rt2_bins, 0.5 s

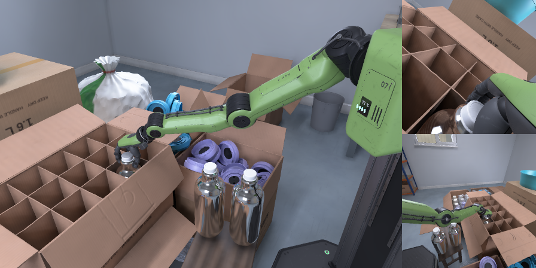R 667 -483 640, 11 -8 -99, 80 -59 14, 48, tips 17 13 125, 24 76 125, 6 75 125, -10 43 56. Camera 633 483 1339, -21 -82 -53, -97 25 0

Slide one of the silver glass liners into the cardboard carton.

0 128 128 96 128 128 128 167 127 128 128 128 128 128 128 128 128 128 128 128
